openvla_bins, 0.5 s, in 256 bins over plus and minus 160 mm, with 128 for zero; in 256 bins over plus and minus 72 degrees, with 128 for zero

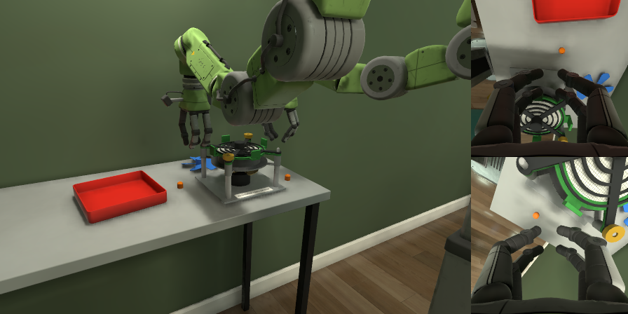R 142 -66 962, -2 95 32, -90 -15 40, 23, tips 18 -20 146, 18 19 145, -18 18 145, -18 -18 146. L -115 -42 846, -3 94 33, -53 -29 80, 21, tips 18 20 146, 18 -17 145, -18 -19 145, -18 19 145. Base. Camera 1205, 2 -95 -32

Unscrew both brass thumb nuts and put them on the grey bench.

62 105 146 128 158 139 48 128 122 131 128 137 132 128 138 132 128 118 132 193 134 82 127 146 134 48 128 133 131 128 117 132 128 119 132 128 137 132 128 128 128
